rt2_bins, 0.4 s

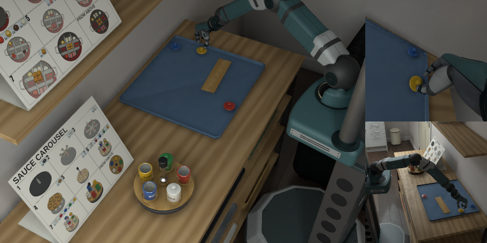R 750 -178 52, 0 0 -100, 96 -26 0, 17, tips 16 24 125, 15 69 126, 7 43 74. Base. Camera -294 1330 1473, 42 -55 -73, -79 -61 0

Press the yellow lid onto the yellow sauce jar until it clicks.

0 128 128 112 128 128 128 237 127 132 128 128 122 128 128 128 128 128 128 128
